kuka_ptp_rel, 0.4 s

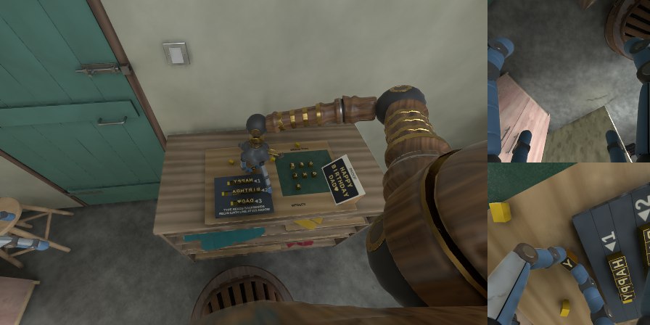R joints 48 79 -117 106 71 -68 -37, 600 -214 40, 0 0 -100, -19 98 0, 19, tips 0 -19 179, 144 0 159, 0 19 179, -145 0 158. L joints -72 -66 103 133 79 -115 110, 365 555 300, 0 0 -100, 0 -100 0, 195, tips 0 110 179, 110 0 179, 0 -110 179, -110 0 179. Torso joints 414. Base. Head -16 55. Camera 104 -18 847, 55 -16 -82, -28 -96 0

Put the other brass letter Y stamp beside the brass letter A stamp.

R: PTP_REL {A1 -0.06, A2 2.34, A3 1.38, A4 2.60, A5 1.97, A6 -1.26, A7 -3.00}
R: GRIP(3.7)
R: SET_thumb({thumb_x 0.0, thumb_y 3.7, thumb_z -0.8})
R: SET_index({index_x -6.6, index_y 0.0, index_z 4.6})
R: SET_middle({middle_x 0.0, middle_y -1.1, middle_z 0.0})
R: SET_ring({ring_x 6.1, ring_y 0.0, ring_z 4.0})
